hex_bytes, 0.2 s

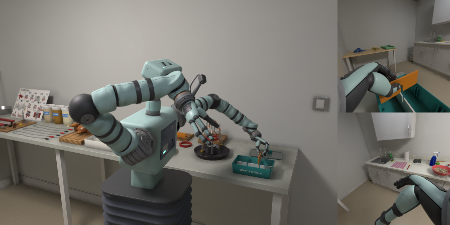R 121 274 831, 73 67 -16, -32 12 -94, 81, tips 13 -10 103, 18 89 104, 3 90 105. L 492 651 1563, -32 71 -62, -80 14 58, 0, tips 15 -37 102, 19 -49 104, 4 -46 102. Base. Camera 1633, -1 25 97, 100 2 0

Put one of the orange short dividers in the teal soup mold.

8008008008008008000008008008008008008008008008007E380483280880A806FFF800800800800800800800800800800800800
